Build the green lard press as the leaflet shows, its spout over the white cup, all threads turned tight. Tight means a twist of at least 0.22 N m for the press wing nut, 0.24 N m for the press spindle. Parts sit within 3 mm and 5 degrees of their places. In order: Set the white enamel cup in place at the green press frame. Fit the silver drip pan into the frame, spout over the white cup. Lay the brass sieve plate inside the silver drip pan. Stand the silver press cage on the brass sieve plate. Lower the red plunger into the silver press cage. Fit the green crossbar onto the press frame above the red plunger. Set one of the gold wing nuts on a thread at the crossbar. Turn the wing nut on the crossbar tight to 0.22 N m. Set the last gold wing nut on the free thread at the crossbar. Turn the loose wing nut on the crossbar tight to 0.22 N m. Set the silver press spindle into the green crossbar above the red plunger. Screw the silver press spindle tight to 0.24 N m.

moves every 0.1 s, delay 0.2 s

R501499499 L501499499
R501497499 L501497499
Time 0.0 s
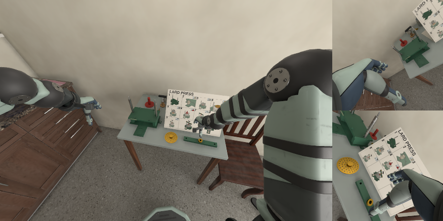C543 R545633351501600500489500599081t513490603i518589604m503590605r489590602e553523292 L423588335501600499511499401081t513510603i518411604m503411605r489410602e390535254 E494544

R501490499e500492501 L501490499e501491502
R501481499e500483501 L501481498e501482501
R500476499e500479500 L501475498e501478501
R500476498e499479499 L500475498e501479501
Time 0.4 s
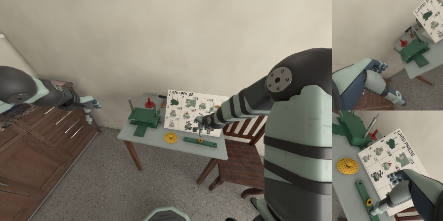C543 R545632351501600500489501599081t513490603i518589604m503590605r489590602e553524291 L423587335501600499511499401081t513510603i518411604m503411605r489410602e390536254 E494544

R501478499e499480501 L500478499e501479502
R501485499e500485506 L501485499e499481503
hold
hold
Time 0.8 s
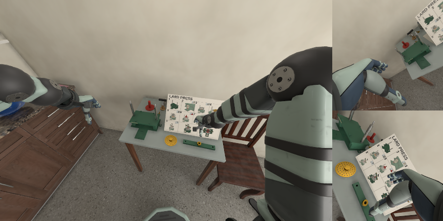C543 R545632352501600500489500599081t513490603i518589604m503590605r489590602e553524291 L422587335501600499511499401081t513510603i518411604m503411605r489410602e390536254 E494544

hold
hold
hold
hold
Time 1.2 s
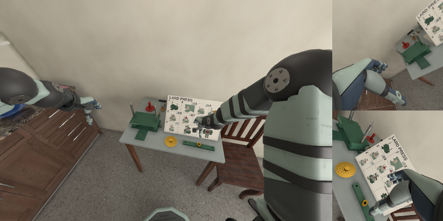C543 R545633351501600499489501599081t513490603i518589604m503590605r489590602e553523292 L423588335501600499511499401081t513510603i518411604m503411605r489410602e390535254 E494544

R499499500
R496500503500498499500e506503503
R492500505500497499500e514505505
R489498507500496499500e519507505
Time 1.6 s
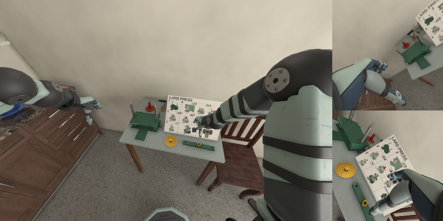C543 R544633352501600500488500599081t513490603i518589604m503590605r489590602e553523292 L423588335501600499511499401081t513510603i518411604m503411605r489410602e390535254 E494544

R487495510500495498500e523509505
R487490513501496498500e527511505
R488483515501497499500e530512504
R492477516501498500500e532514503
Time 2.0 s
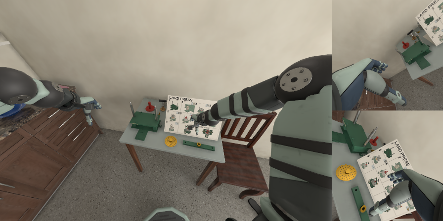C543 R539632356504600500482501598081t513490603i518589604m503590605r489590602e561526293 L423588335501600499511499401081t513510603i518411604m503411605r489410602e390535254 E494544

R498472516502500500500e533515501
R504468514502502500500e532516500
R511467511500503501500e530516498
R516468508499504502500e526515497
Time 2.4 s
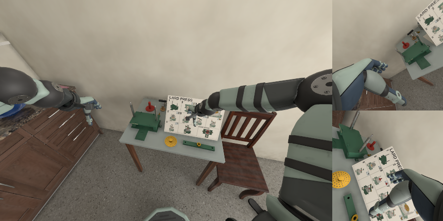C543 R536621363504600502481499598081t513490603i518589604m503590605r489590602e575531294 L423588335501600499511499401081t513510603i518411604m503411605r489410602e390535254 E494544

R517472504499504502500e522513496
R516477502499504502500e517511497
R513484500e511508498
R508491499500502501500e506505499
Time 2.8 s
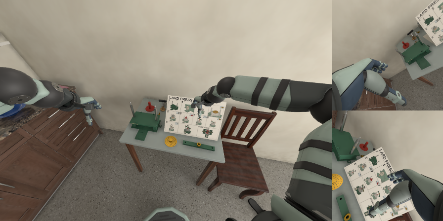C543 R542610366502600501486500599081t513490603i518589604m503590605r489590602e587537292 L422588335501600499511499401081t513510603i518411604m503411605r489410602e390535254 E494544

R503496499
hold
hold
hold
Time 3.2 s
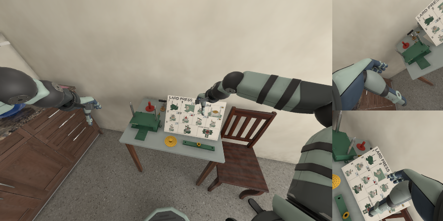C543 R545605367500600500489500599081t513490603i518589604m503590605r489590602e591540291 L422588335501600499511499401081t513510603i518411604m503411605r489410602e390535254 E494544

hold
hold
R500499498
R500499497
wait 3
